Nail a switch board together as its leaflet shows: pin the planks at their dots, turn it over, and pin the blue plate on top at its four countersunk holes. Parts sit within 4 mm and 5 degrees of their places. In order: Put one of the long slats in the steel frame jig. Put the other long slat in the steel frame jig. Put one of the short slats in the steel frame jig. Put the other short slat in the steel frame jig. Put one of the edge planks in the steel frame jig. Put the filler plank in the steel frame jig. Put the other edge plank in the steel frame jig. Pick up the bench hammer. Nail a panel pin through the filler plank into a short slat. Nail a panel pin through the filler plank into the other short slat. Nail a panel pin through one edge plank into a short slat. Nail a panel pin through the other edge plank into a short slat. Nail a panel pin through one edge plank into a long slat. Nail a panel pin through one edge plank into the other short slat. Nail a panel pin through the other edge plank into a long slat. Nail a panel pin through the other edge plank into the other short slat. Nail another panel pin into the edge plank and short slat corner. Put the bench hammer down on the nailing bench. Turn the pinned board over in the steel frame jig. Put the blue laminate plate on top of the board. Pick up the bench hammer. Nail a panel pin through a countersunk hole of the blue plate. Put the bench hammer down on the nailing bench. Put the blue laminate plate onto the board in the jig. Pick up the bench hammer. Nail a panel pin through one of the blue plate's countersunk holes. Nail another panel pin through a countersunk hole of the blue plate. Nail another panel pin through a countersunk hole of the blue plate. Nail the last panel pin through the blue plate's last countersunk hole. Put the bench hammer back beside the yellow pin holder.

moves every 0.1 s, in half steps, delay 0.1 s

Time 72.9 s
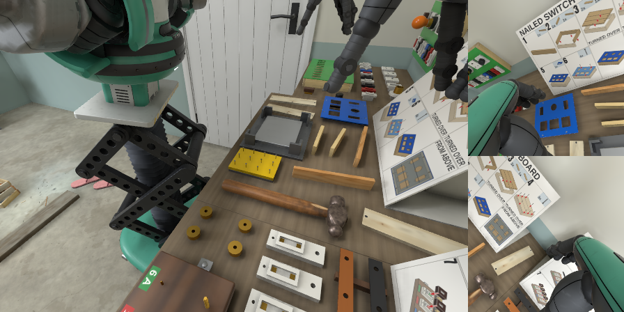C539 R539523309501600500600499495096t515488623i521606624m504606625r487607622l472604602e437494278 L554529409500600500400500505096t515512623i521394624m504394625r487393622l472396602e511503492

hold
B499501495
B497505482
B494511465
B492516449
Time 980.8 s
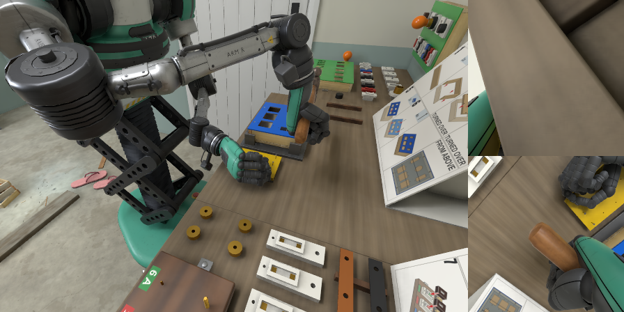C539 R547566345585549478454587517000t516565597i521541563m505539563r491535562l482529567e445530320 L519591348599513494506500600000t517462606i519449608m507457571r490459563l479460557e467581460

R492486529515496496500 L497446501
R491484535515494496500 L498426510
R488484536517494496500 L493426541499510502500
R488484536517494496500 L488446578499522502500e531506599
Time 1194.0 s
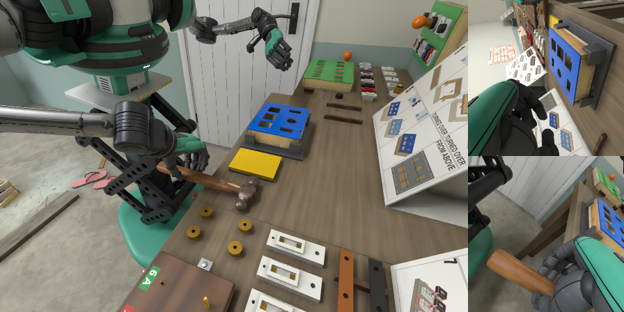C539 R468592351502600505544495590022t516527624i521564626m504565626r487564621l472560609e383520305 L544562440572557461548499588005t518468606i518438608m507457574r490460566l478461559e468548538

R588498464
R589500462e575528498
R588500464498498499500t499514496i499491497r501500500
R588500464
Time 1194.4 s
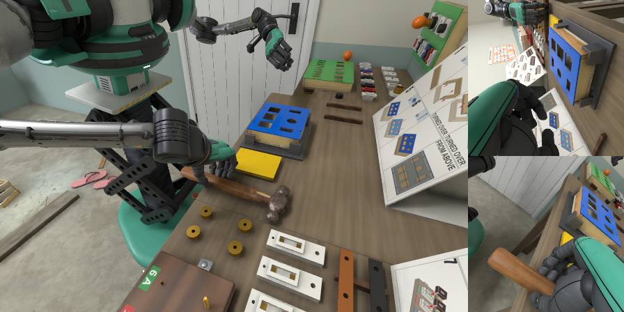C539 R485592344502600506543494590022t517527624i521564626m504565626r487563621l472560609e397527304 L544562439572557461548499588005t518468606i518438608m507457574r490460566l478461559e468548538

R585502465500498500500
R578502466500498500500
R565504472
R546506479
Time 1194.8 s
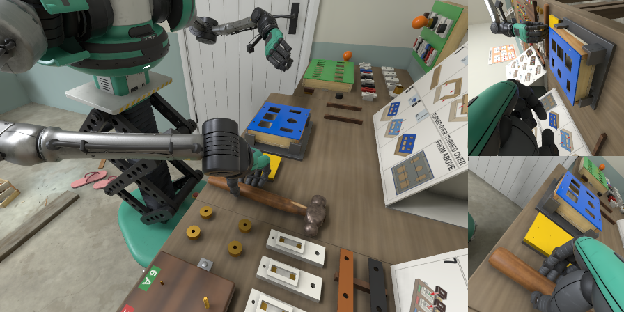C539 R502592337501600506541494591022t517527624i520565625m504564626r488564621l472560609e413532306 L544562439572557461548499588005t518468606i518438608m507457574r490460566l478461559e468548538

R525506489
Rt497513497m501495498
hold
R501506498
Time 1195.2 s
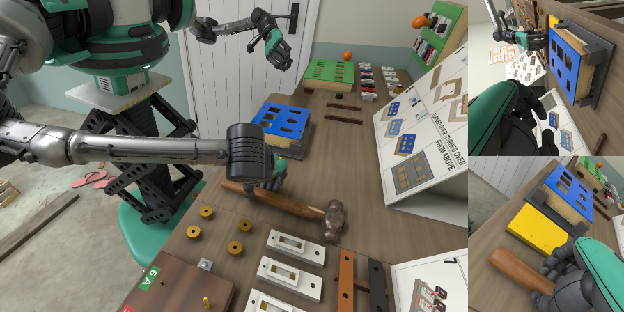C539 R508592335502600506541494591022t517527624i520565625m504564625r488564621l472560609e419534308 L544562440572557461548499588005t518468606i518438608m507457574r490460566l478461559e468548538

hold
Rt498507498i500495499m500498499
Rt499500500i499500500m499500500
Rt500499500i500501500m500501500r500501500l500501500
Rt500499500i500502500m500502500r500502500l500502500
Rt500498500i500502500m500502500r500503500l500503500
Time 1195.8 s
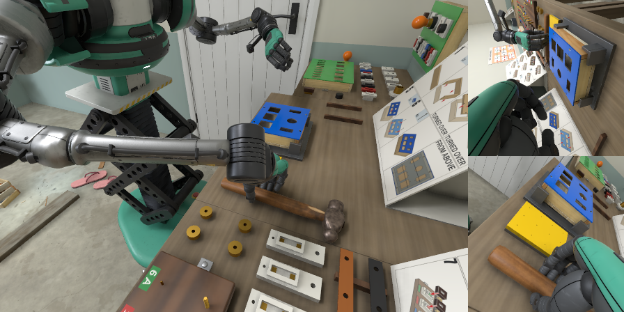C539 R508593334502600505541494591026t517525624i520566626m504566626r488564621l472560609e419534308 L544562440572557461548499588005t518468606i518438608m507457574r490460566l478461559e468548538

Rt500498500i500502500m500503500r500504500l500504500
Rt499492500i500509500m500509500r500509500l500510500
Rt499490500i501511500m500512500r500512500l500518500
Rt499492500r500510500l501515500
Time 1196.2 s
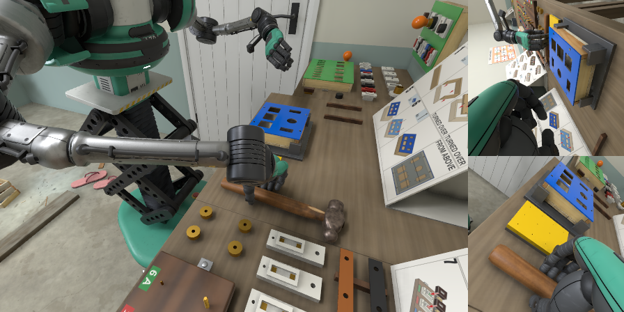C539 R508593334502600505541494591037t516520625i520573626m504572626r488571621l472568609e419534308 L544562439572557461548499588005t518468606i518438608m507457574r490460566l478461559e468548538

Rt499496500l501509500
Rl501503500
Rr500501500l500502500
Rl500501500
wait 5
R500486500
R500466500
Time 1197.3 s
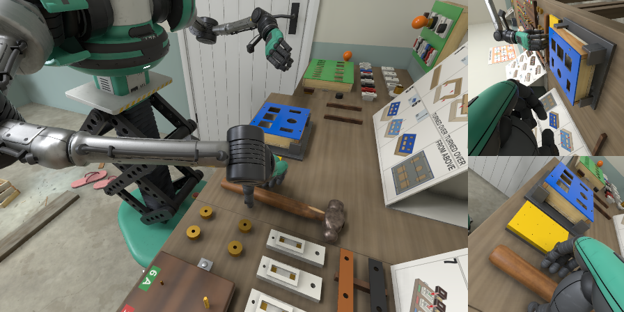C539 R508593334502600505541494591050t515514625i521579626m504579626r488579621l473582609e419534308 L544562439572557461548499588005t518468606i518438608m507457574r490460566l478461559e468548538

R501438498e497474492
R500416500e495466491
R500408500e497466492
R500414500
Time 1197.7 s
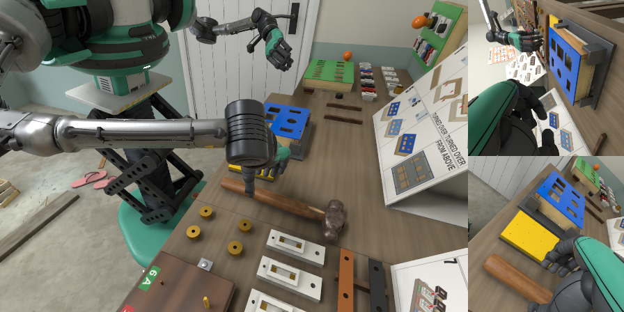C539 R508582334502600505541494591050t515514625i521579626m504579626r488579621l473582609e418529307 L544562439572557461548499588005t518468606i518438608m507457574r490460566l478461559e468548538

R500430500500498500500
R502446501
R500466500500500500500
hold
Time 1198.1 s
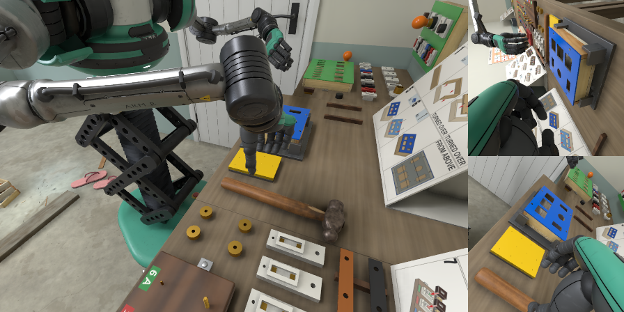C539 R508567334502600505540494591050t515514625i521579626m504579626r488579621l473582609e418525306 L544562439572557461548499588005t518468606i518438608m507457574r490460566l478461559e468548538

hold
R499500502
hold
Lt500503500i500497499
R500500500 Lt499508500i499492499
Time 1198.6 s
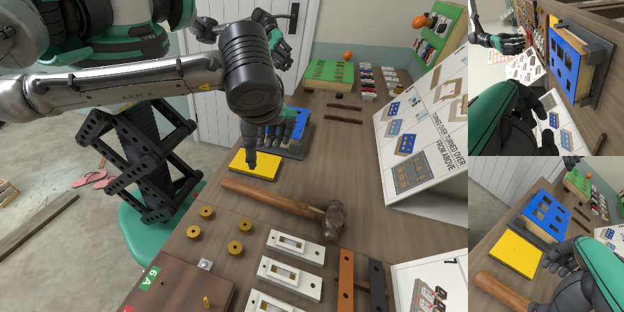C539 R508565334502600505541494591050t515514625i521579626m504579626r488579621l473582609e418524306 L544562439572557461548499588005t518468606i518438608m507457574r490460566l478461559e468548538

Lt499512501i498487500
Lt497513501i498487500
Lt499510501i499491500
Lt499505500
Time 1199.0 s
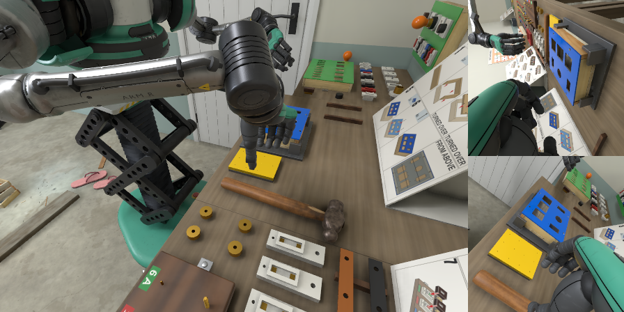C539 R508565334502600505541494591050t515514625i521579626m504579626r488579621l473582609e418524306 L544562439572557461548499588023t516479607i516426608m507457574r490460566l478461559e468548538

Lt501502500
hold
hold
hold
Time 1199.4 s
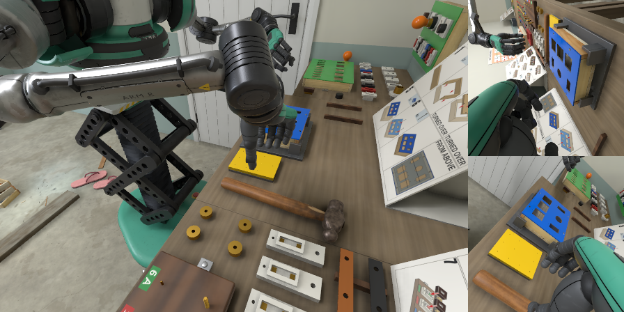C539 R508565334502600505541494591050t515514625i521579626m504579626r488579621l473582609e418524306 L544562439572557461548499588030t516484607i516422608m507457574r490460566l478461559e468548538

hold
hold
L500500500
hold
